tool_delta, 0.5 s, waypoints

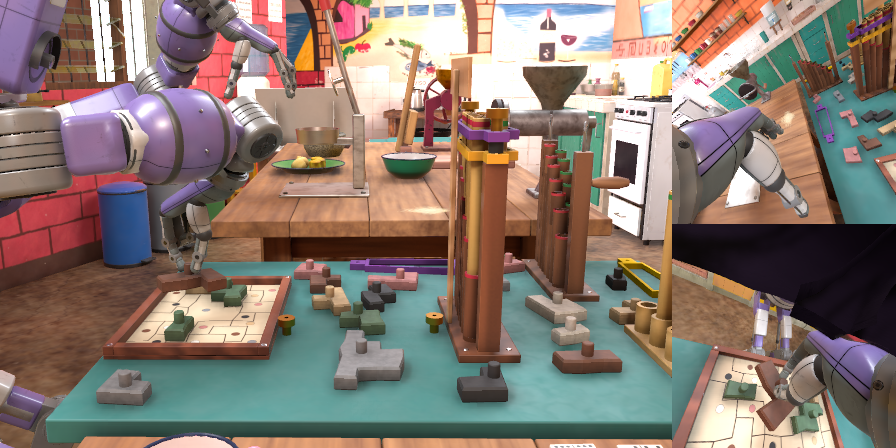R -217 268 922, 0 100 0, -90 0 43, 1, tips 15 36 124, 16 60 125, 7 44 63, -10 43 56. L -144 34 1269, 0 100 0, -97 0 -23, 96, tips 15 12 123, 21 -106 124, 4 -106 125, -13 -107 122. Base. Camera 1128, 0 22 97, 100 1 0

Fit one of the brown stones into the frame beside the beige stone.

R434581495500500440499t502512496i501489497m500501500r500500500 L500500500500500500500 B500500500
